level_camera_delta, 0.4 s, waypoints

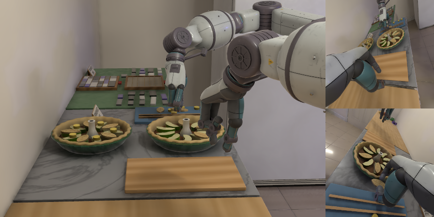R 53 456 1407, 1 100 1, -20 1 -98, 10, tips 25 36 133, 27 76 135, 9 55 85. L 132 367 909, 0 100 0, 54 0 -84, 14, tips 21 -34 153, 23 -83 155, 8 -54 93. Camera 513, 0 30 95, 100 0 0

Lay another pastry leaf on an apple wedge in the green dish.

R465498403500507501490t500503499i500497500m500500500 L500500500500500499501t500500500i500500500m500500500
